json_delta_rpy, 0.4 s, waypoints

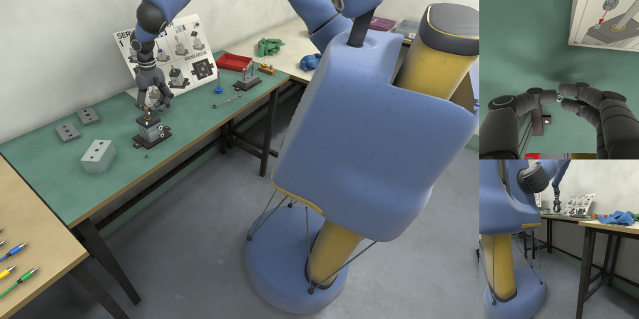R 685 137 835, 0 1 -100, -21 -98 -1, 2, tips 0 -14 159, 15 8 158, -15 14 161. Base. Camera -19 752 1420, 33 -64 -69, -87 -49 4

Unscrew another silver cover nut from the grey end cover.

{"arm": {"position": {"x": 2.3, "y": -4.7, "z": -29.1}, "rotation": {"roll": -0.1, "pitch": -0.4, "yaw": -1.0}, "grip": 0.00, "thumb": {"thumb_x": 0.0, "thumb_y": 3.9, "thumb_z": -2.2}, "index": {"index_x": 0.0, "index_y": 0.4, "index_z": 0.0}, "middle": {"middle_x": 0.0, "middle_y": -6.0, "middle_z": -3.6}}}
